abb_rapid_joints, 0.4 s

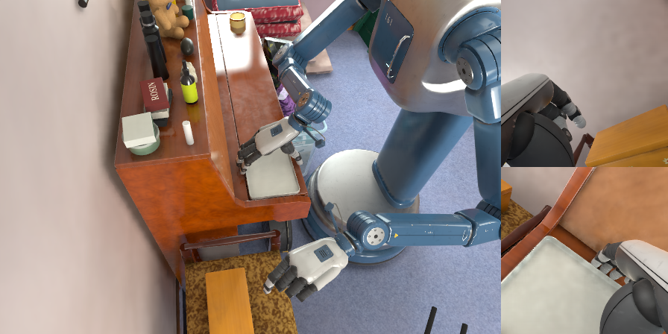R joints 40 10 -74 114 7 -106 76, 541 134 749, -1 0 -100, 100 0 -1, 136, tips 21 -35 163, 30 170 163, 6 171 164, -18 169 160, -39 158 138. L joints -24 27 16 124 -6 -38 39, 598 540 760, 54 20 -82, -77 -29 -57, 45, tips 22 -21 176, 21 -112 176, 9 -62 105, -14 -57 93, -30 -55 85. Torso joints 319. Camera 717 801 1652, -9 -60 -80, -99 16 0
T_ROB_R: MoveAbsJ [40.3,9.9,-74.0,114.3,6.7,-105.8,76.1], vmax, fine, tool0;
T_ROB_R: g_MoveTo 136.3;
T_ROB_R: Set_thumb [21.0,-35.5,163.2];
T_ROB_R: Set_index [29.8,169.7,162.8];
T_ROB_R: Set_middle [5.5,171.1,163.8];
T_ROB_R: Set_ring [-17.8,169.4,159.9];
T_ROB_R: Set_little [-38.9,157.7,138.3];
T_ROB_L: MoveAbsJ [-24.3,27.5,16.1,123.7,-5.5,-38.2,38.8], vmax, fine, tool0;
T_ROB_L: g_MoveTo 45.2;
T_ROB_L: Set_thumb [21.8,-20.5,175.6];
T_ROB_L: Set_index [21.2,-112.2,176.1];
T_ROB_L: Set_middle [8.9,-61.9,105.4];
T_ROB_L: Set_ring [-13.8,-56.9,93.4];
T_ROB_L: Set_little [-30.4,-55.4,84.8];
Set_torso [318.6];

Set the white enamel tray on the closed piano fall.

T_ROB_R: MoveAbsJ [38.7,9.9,-75.4,116.4,4.9,-107.3,77.1], vmax, fine, tool0;
T_ROB_R: Set_thumb [21.4,-29.4,165.8];
T_ROB_R: Set_index [29.8,165.1,165.5];
T_ROB_R: Set_middle [5.5,167.1,165.7];
T_ROB_R: Set_ring [-17.8,166.6,161.1];
T_ROB_R: Set_little [-39.8,160.3,136.5];
T_ROB_L: g_MoveTo 45.1;
T_ROB_L: Set_thumb [22.0,-20.5,175.7];
T_ROB_L: Set_index [21.2,-112.1,176.1];
T_ROB_L: Set_middle [8.9,-61.9,105.5];
T_ROB_L: Set_ring [-13.8,-56.9,93.5];
T_ROB_L: Set_little [-30.1,-55.4,84.8];
